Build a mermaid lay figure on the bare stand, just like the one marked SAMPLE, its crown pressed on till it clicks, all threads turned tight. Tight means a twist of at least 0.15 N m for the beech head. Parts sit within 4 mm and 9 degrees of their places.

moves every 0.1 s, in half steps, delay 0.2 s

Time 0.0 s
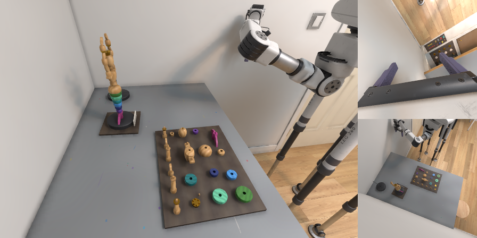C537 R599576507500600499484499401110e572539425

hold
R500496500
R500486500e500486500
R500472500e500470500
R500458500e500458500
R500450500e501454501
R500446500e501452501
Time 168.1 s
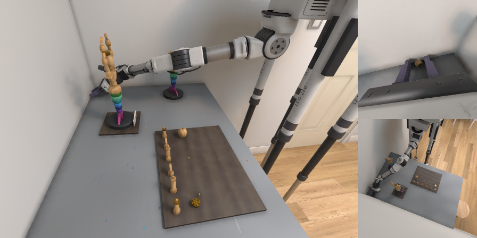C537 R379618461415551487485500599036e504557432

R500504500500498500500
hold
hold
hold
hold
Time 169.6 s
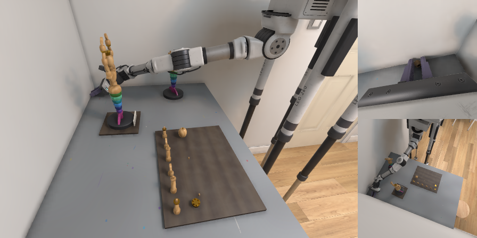C537 R379618461415550485482500598019e504558432

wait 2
R503500503
R511494506
R518486505e495476472
R521480502
R520480503
R517484503
R513490502
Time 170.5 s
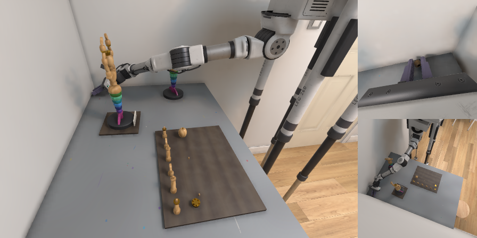C537 R383616462415550485483500598019e504553426

hold
hold
hold
hold
hold
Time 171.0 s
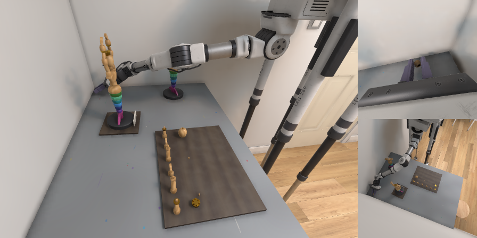C537 R385614462415550485483500598019e504552424

R513490502502500490500
R530480505505502479500
R551472501508504462500
R571478496508504448500
R588488491508506439500
R599502485508508437500
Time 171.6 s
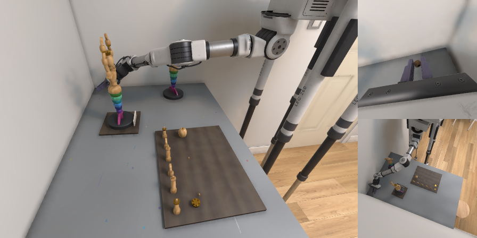C537 R391611463423562487484500599019e504546419

R607514478507508435500
R609524475507508435500
R608530474506508434500
R605532474506508434500
R604530475504506438500
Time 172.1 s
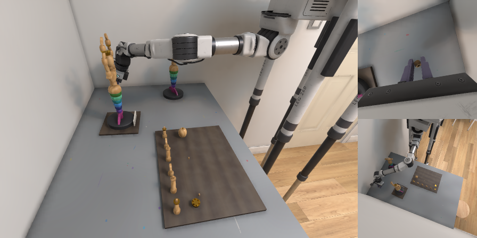C537 R420612458471596497491500600019e506540406

R595526475504504444500
R574518482502502456500
R547512488501502469500
R523506495
R510504499500500494500
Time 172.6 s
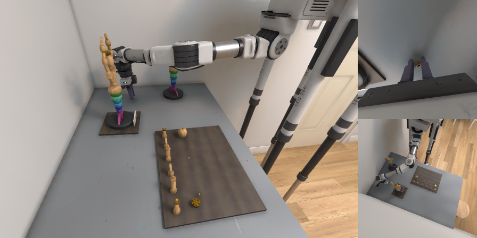C537 R442618453518598501495500600019e507545406

hold
hold
hold
R499502499
hold
R500504500
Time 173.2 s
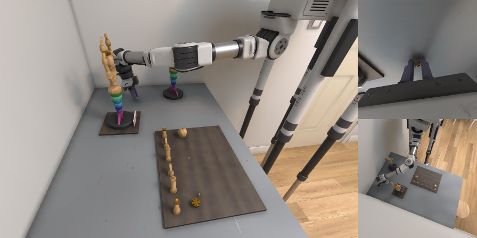C537 R444619452522597501496500600019e507546406

R500506500
R500506500
R500504500
R500504500
R500506500
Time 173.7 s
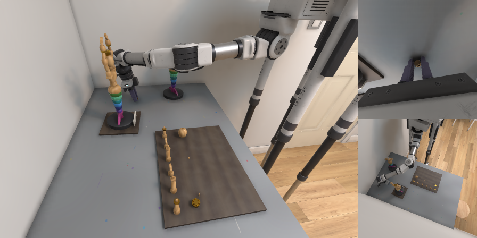C537 R444620452522597501496500600019e507546406

R500500500
hold
hold
hold
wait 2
R500500500500500500512
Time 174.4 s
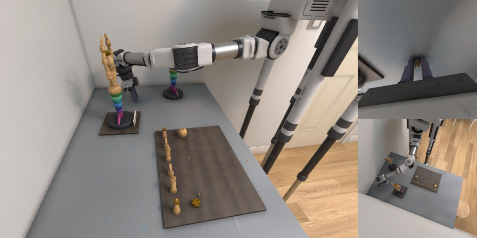C537 R444620452522597501496500600019e507546406

hold
hold
hold
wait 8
R500500500498500504500
R500500497498500510500
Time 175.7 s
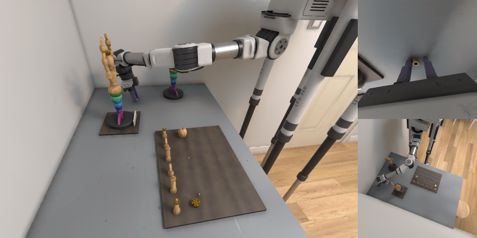C537 R444620452522597501496500600031e507546406

R500502497500500517500
R500502497500500523500
R502500496500500523500
R502500496500500520500
R501500499500500514500
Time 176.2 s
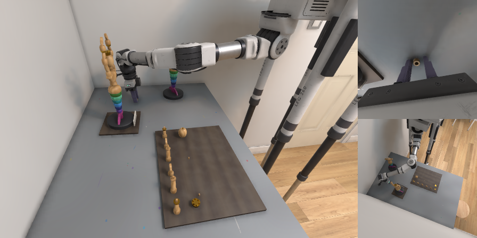C537 R444621451507600500495501600031e509544398

R500500500500500508500
hold
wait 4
R500500500500500500479
hold
hold
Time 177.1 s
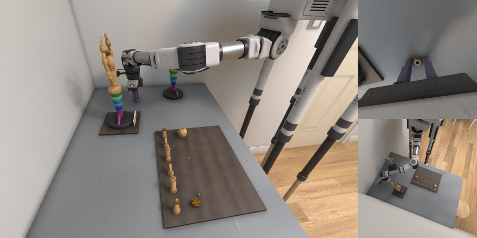C537 R444621451500600500495500600031e511543395

hold
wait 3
R500500500500500500493
R500490500
R500470500
R504444502500502500500
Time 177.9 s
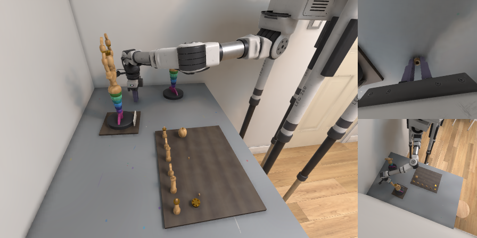C537 R445621451500600500495500600016e511542395

R510420502500504500500
R524408505500506500500
R538406508500508500500
R551408512501508499500
R555408514501508499500
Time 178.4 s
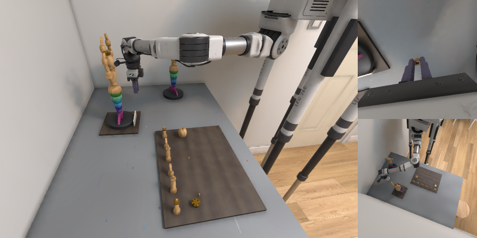C537 R448603452499600499499501600016e513531390

R556410515500508500500
R556412515499508499500
R558412517500506497500
R559412518500506497500
R560414520500508500500
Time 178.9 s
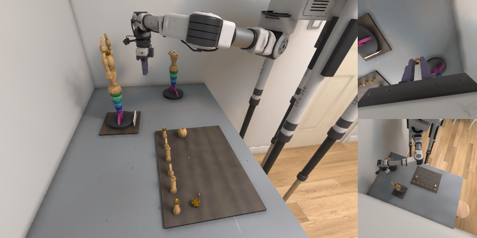C537 R463579456499600499506501600016e519517385

R563416520500506500500
R566420523501506499500
R570426527500506497500
R576438530500506497500e511470503
R578454536500506500500
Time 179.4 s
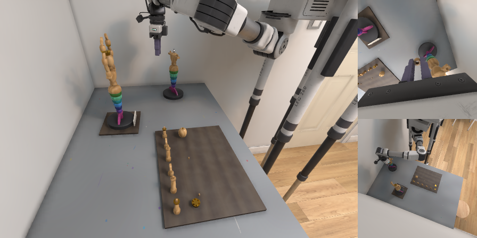C537 R480557461499600500512500599016e524505384

R569474531500504500500
R552494525501504499500
R529504516
hold
R501502501
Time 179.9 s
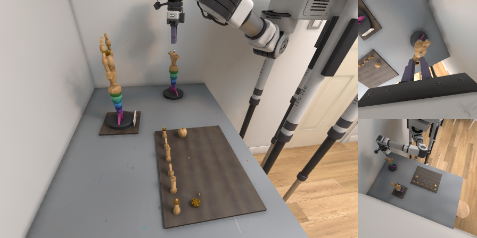C537 R497549469500600500516500599016e526501385

hold
hold
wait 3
R491506505
R486514511
R489524508
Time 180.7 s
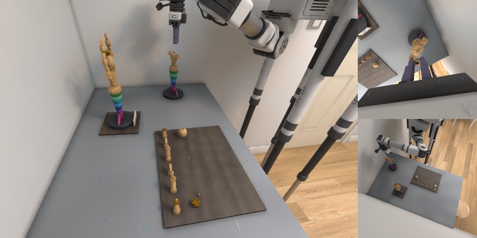C537 R497550469500600500516500599016e526501385

R496528504
R500530500
R500530500
R500530500
R500528500
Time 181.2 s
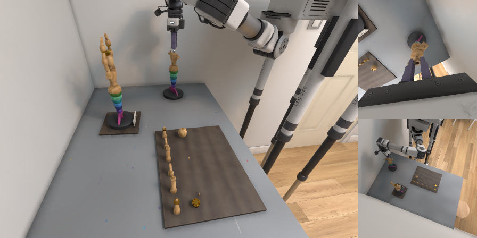C537 R495557471500600500516500599016e523504386

R500516500
R500506500
hold
hold
R500500500500500500513
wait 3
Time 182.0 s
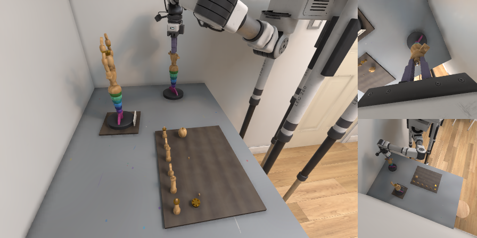C537 R495561471500600500516500599016e523505385

hold
hold
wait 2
R500478500500500500517
R500456497500496500500e506486503
R503446483500476500500e507498493
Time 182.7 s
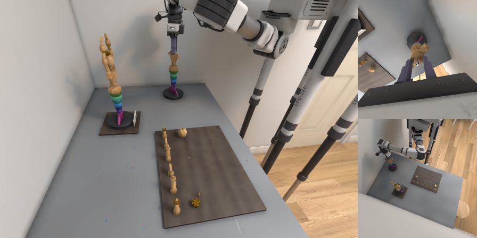C537 R495561471500600500516500599029e523505386

R508450465500456500500e519500476
R511462434500450500500e542494451
R517478408500452500500
R519500396499460499500
R518522394499470499500
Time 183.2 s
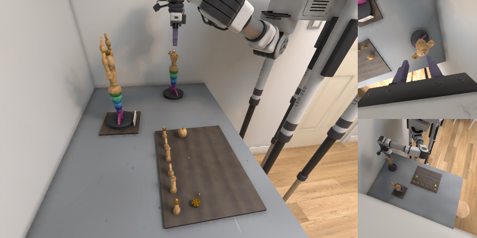C537 R497549461499600500487500599046e532503376

R513540398499478499500
R512550403500482500500
R510558407500484500500
R510564410500486500500e573534449
R510568413500488500500e573528458
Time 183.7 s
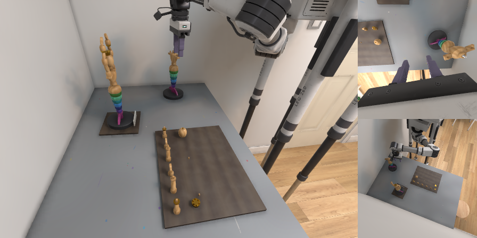C537 R501557434500600500463500593046e551510357

R510568415499488501500e570532463
R509570417497488500500
R509572417499488499500
R509572417500488500500
R509572417500486500500
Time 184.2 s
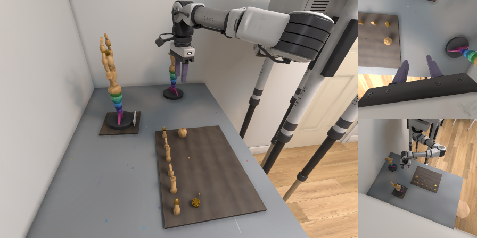C537 R504573413500600500453500588046e566518349

R509572417499486501500
R509572417499486501500
R510566421499486501500
R509558428500486500500
R505542448500490500500
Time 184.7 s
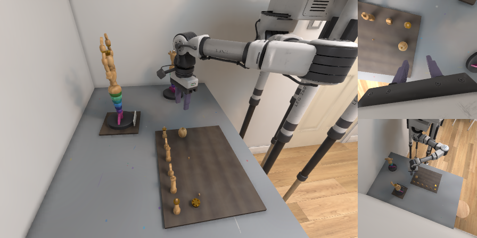C537 R507595389500600500442500581046e585530343

R502524468500494500500
R502510484
hold
hold
hold
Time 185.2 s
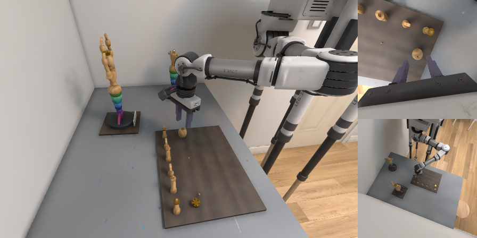C537 R508602379500600500437500577046e589533343

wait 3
R500522503
R501544504
R503556503e496534498
R501556501
R501548501
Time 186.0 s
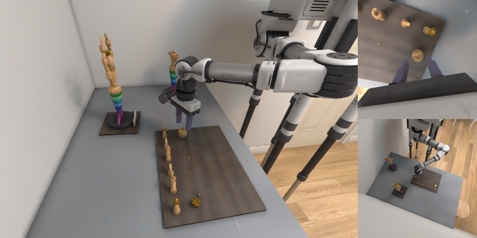C537 R508608380500600500437500577046e588537343

R500536500
R500520500
R500508500
hold
hold
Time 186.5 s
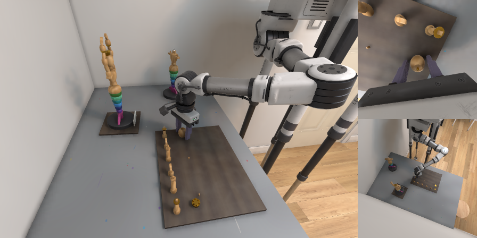C537 R508618380500600500437500577046e588541343

R500498500500498500479
hold
R500500500
hold
hold
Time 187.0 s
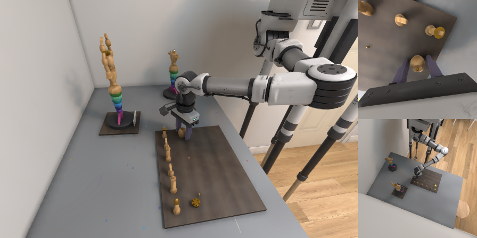C537 R508618380500600500436500577040e588541343

hold
R500496500
R500478500
R501458501500502500500
R498452507499506501500
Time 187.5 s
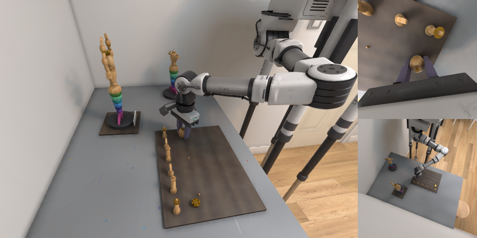C537 R508616380500600500436500577033e588540343

R497452520500510500500
R491446542500516500500
R487438565500520500500
R484430576500522500500
R484426582501522499500e439470511
